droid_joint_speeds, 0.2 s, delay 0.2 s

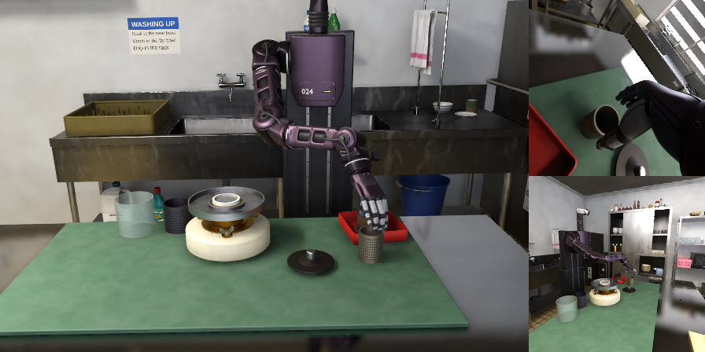R joints 56 -3 -69 64 30 -62 34, 557 157 115, -1 0 -100, 86 51 -1, 73, tips 12 -3 104, 17 82 105, 3 82 106, -10 82 103, -23 81 89. Torso joints 750. Base. Camera 1669 64 601, -94 -14 -32, -14 99 -2

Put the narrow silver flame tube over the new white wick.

[0.05, -0.05, -0.38, -0.37, 0.15, 0.44, 0.12, 0.10, 0.000, 0.000, 0.000, 0.000, 0.000, 0.000, 0.000, 0.000, 0.000, 0.000, 0.000, 0.000, 0.000, 0.000, 0.000, 0.007, 0.000, 0.000, 0.00]
